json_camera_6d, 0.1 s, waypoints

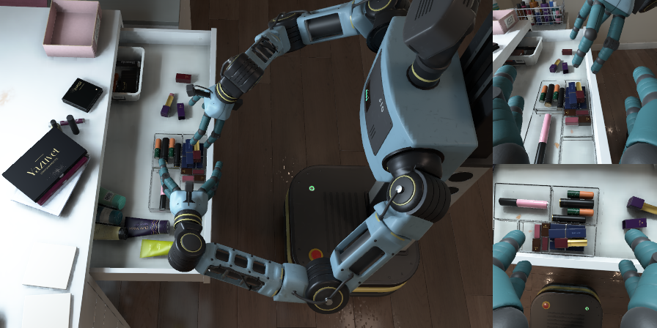R -116 -104 1359, -50 44 74, -8 -88 47, 99, tips 19 -57 131, 19 58 131, -19 58 131, -19 -58 131. L -130 14 1266, -3 -75 66, 99 4 10, 112, tips 18 66 131, 19 -66 131, -19 -66 131, -19 66 131. Camera 1978, 5 -45 -89
{"right": {"position": [-0.116, -0.104, 1.359], "rotation": [-0.861, -0.181, -0.475, -0.075, -0.879, 0.470], "gripper": 0.099, "thumb": [0.019, -0.057, 0.131], "index": [0.019, 0.058, 0.131], "middle": [-0.019, 0.058, 0.131], "ring": [-0.019, -0.058, 0.131]}, "left": {"position": [-0.130, 0.014, 1.266], "rotation": [0.103, -0.659, -0.745, 0.994, 0.044, 0.098], "gripper": 0.112, "thumb": [0.018, 0.066, 0.131], "index": [0.019, -0.066, 0.131], "middle": [-0.019, -0.066, 0.131], "ring": [-0.019, 0.066, 0.131]}}

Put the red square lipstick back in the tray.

{"right": {"position": [-0.096, -0.123, 1.342], "rotation": [-0.794, -0.225, -0.565, -0.077, -0.885, 0.460], "gripper": 0.100, "thumb": [0.019, -0.058, 0.131], "index": [0.019, 0.058, 0.131], "middle": [-0.019, 0.059, 0.131], "ring": [-0.019, -0.059, 0.131]}, "left": {"position": [-0.130, 0.013, 1.266], "rotation": [0.101, -0.663, -0.741, 0.994, 0.035, 0.104], "gripper": 0.112, "thumb": [0.018, 0.065, 0.131], "index": [0.019, -0.066, 0.131], "middle": [-0.019, -0.066, 0.131], "ring": [-0.019, 0.066, 0.131]}}
